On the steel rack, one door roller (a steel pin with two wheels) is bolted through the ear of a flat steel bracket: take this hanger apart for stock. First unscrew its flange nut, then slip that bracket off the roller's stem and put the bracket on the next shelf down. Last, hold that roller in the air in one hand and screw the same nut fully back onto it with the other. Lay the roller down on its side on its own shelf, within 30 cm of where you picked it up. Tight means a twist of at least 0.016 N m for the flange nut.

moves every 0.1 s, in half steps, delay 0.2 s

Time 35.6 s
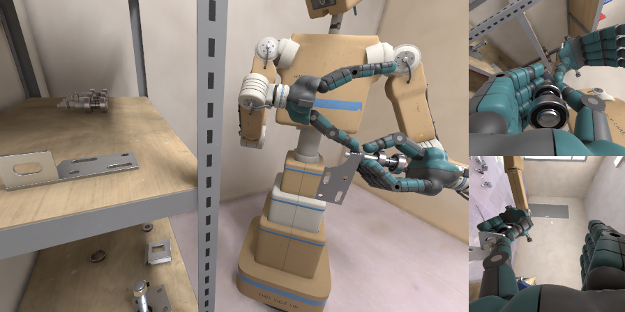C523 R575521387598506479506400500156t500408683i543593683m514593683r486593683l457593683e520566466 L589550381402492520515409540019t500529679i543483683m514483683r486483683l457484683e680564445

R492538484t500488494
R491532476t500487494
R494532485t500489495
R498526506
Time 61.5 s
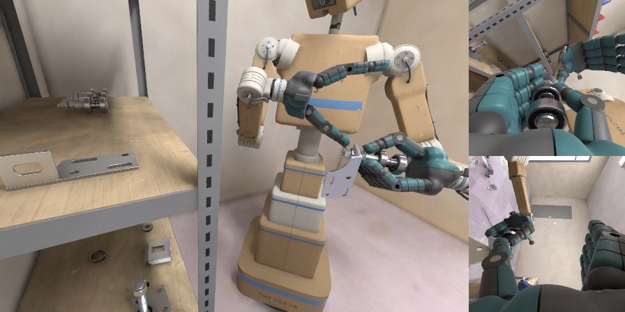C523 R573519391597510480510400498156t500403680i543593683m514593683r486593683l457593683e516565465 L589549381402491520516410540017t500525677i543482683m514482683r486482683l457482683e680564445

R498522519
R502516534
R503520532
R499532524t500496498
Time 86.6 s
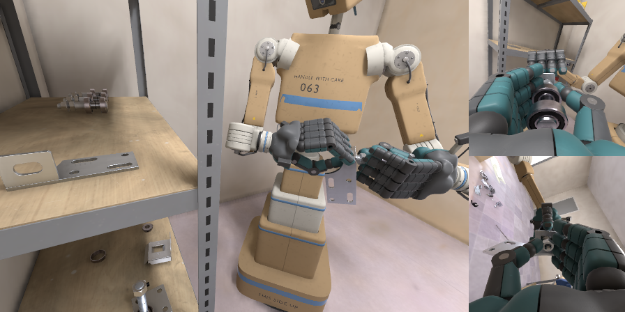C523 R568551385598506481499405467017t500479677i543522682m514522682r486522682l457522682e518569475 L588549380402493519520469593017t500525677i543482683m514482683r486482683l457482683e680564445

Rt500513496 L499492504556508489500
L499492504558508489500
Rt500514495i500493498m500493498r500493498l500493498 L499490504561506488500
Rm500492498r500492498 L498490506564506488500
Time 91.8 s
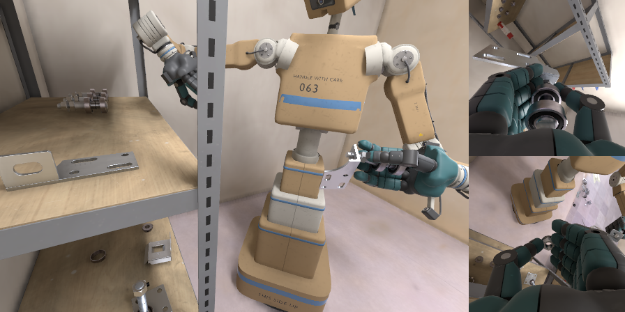C523 R469534443556582512575456450014t500481678i543520683m514520683r486520683l457520683e442497514 L588549379402492517490443418017t500524677i543482683m514482683r486482683l457482683e680564445

R392498501497522540500
R390496503499522542500
R392496504496520542500
R394498505496518542500
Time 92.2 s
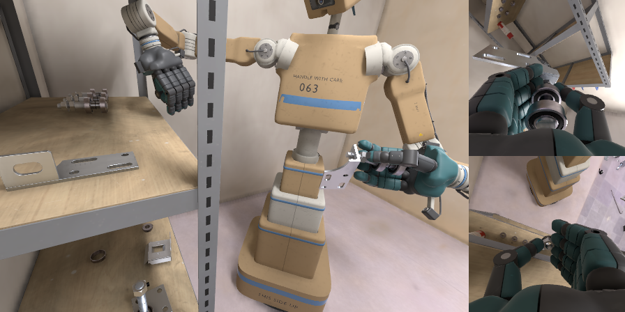C523 R444534442532595504574478437014t500481678i543520683m514520683r486520683l457520683e442484519 L588549379402492517490443418017t500524677i543482683m514482683r486482683l457482683e680564445

R410508507498514536500
R431518508498510529500
R462524507498506519500
R488522506
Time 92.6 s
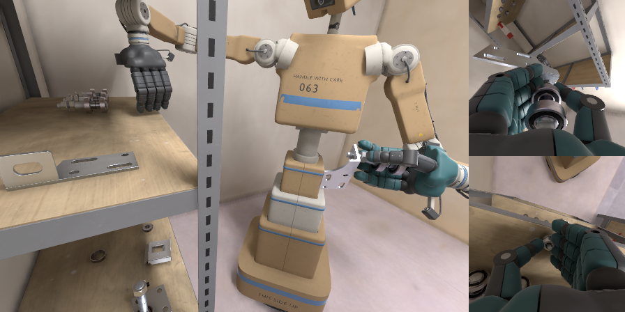C523 R422536442506600501570496429013t500481678i543520683m514520683r486520683l457520683e442478521 L588549379402492517490443418017t500524677i543482683m514482683r486482683l457482683e680564445

R501520506
R501526506
hold
hold
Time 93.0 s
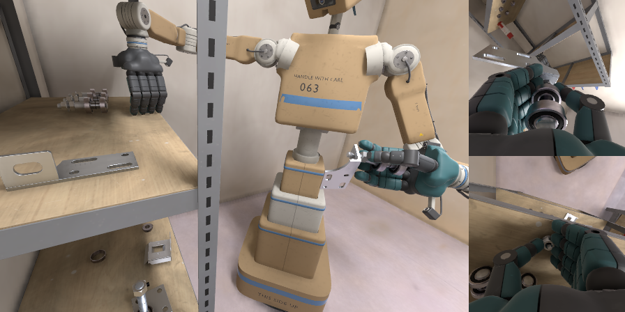C523 R419538442501600500569500428013t500481678i543520683m514520683r486520683l457520683e442479521 L588549379402492517490443418017t500524677i543482683m514482683r486482683l457482683e680564445

R499512504t500508497i500496499m500496499r500496499l500496499
R499500504t500500501i500501500m500501500r500501500l500501500
R500496503t500499500
Rt500499500i500501500m500501500r500501500l500501500
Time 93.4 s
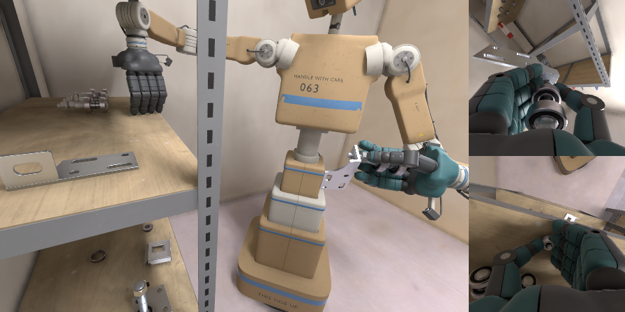C523 R419538442501600501569500428014t500480678i543520683m514520683r486520683l457520683e442480521 L588549379402492517490443418017t500524677i543482683m514482683r486482683l457482683e680564445

Rt500498500i500502500m500502500r500502500l500502500
R505496506499500502500t500497500i500503500m500503500r500503500l500502500
Rt500489501i500510500m500510500r500510500l500508500
Rt500480501i500516500m500516500r500516500l500513500
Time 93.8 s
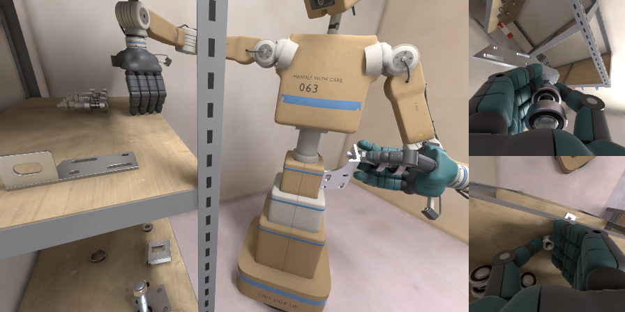C523 R418538442501600500569500428019t500478679i543522683m514522683r486522683l457522683e442479521 L588549379402492517490443418017t500524677i543482683m514482683r486482683l457482683e680564445

Rm500513500r500513500
Rt500482501i500507500m500507500r500507500
Rt500486500
R504488505
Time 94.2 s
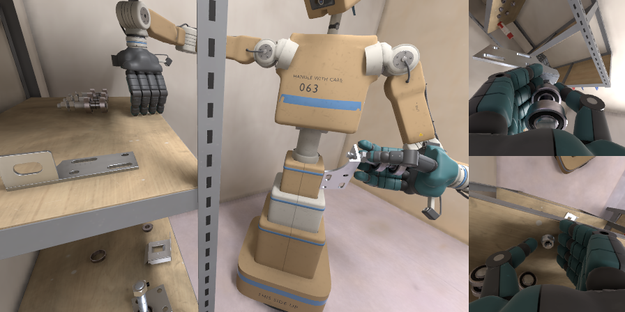C523 R419537442500600500569500428046t500464680i543536683m514536683r486536683l457536683e442478521 L588549379402492517490443418017t500524677i543482683m514482683r486482683l457482683e680564445

R504468505t500493501
R521456506500500493500t500501501
R555458504500500480500t500505501
R588476503501498468500t500507500
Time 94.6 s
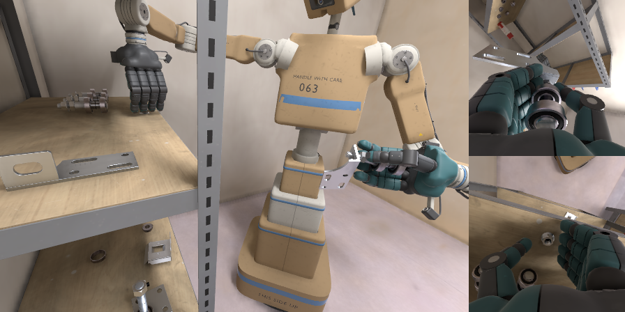C523 R419534442501600500569500428057t500454680i543537683m514537683r486537683l457537683e443477521 L588549379402492517490443418017t500524677i543482683m514482683r486482683l457482683e680564445

R608500503503496460500
R617514508505494454500
R622514511507494450500
R622506514507492450500
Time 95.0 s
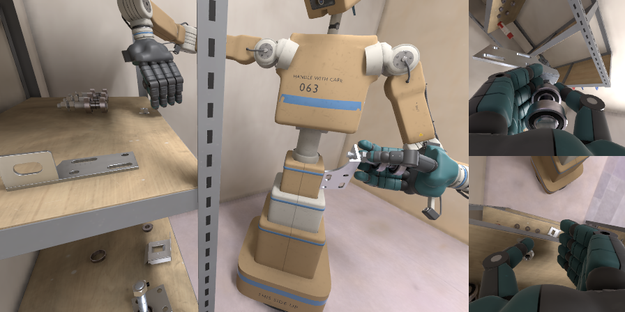C523 R438531441525597502568483429052t500459680i543537683m514537683r486537683l457537683e442478520 L588549379402492517490443418017t500524677i543482683m514482683r486482683l457482683e680564445

R622498517510490450500
R620488523511488448500
R620482527512486447500
R615476534515486446500
